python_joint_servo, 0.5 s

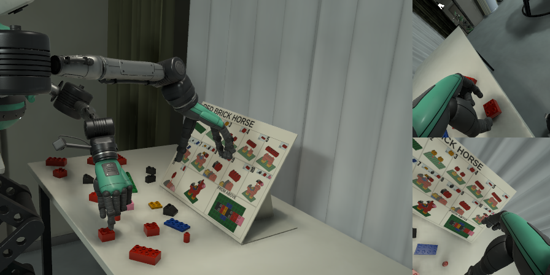R joints 24 101 -17 122 -103 52 -143, 474 -365 219, 0 0 -100, 100 0 0, 96, tips 15 -12 123, 21 106 124, 4 106 125, -13 107 122, -28 104 102. L joints 68 -7 -91 90 54 -56 10, 275 -277 51, 0 1 -100, -3 100 1, 27, tips 14 -18 124, 15 -76 126, 6 -44 74, -10 -41 66, -21 -39 59. Torso joints 219. Camera -11 -1219 537, 48 83 -27, 87 -49 6
right.servo_j([0.425, 1.762, -0.297, 2.130, -1.799, 0.905, -2.496])
right.gripper.move(0.096)
right.move_thumb(0.015, -0.012, 0.123)
right.move_index(0.021, 0.106, 0.124)
right.move_middle(0.004, 0.106, 0.125)
right.move_ring(-0.013, 0.107, 0.122)
right.move_little(-0.028, 0.104, 0.102)
left.servo_j([1.194, -0.125, -1.596, 1.566, 0.940, -0.982, 0.172])
left.gripper.move(0.027)
left.move_thumb(0.014, -0.018, 0.124)
left.move_index(0.015, -0.076, 0.126)
left.move_middle(0.006, -0.044, 0.074)
left.move_ring(-0.010, -0.041, 0.066)
left.move_little(-0.021, -0.039, 0.059)
torso.move(0.219)

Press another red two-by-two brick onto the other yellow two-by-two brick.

left.servo_j([1.186, -0.127, -1.598, 1.558, 0.940, -0.972, 0.167])
left.move_thumb(0.015, -0.018, 0.124)
left.move_ring(-0.010, -0.041, 0.065)
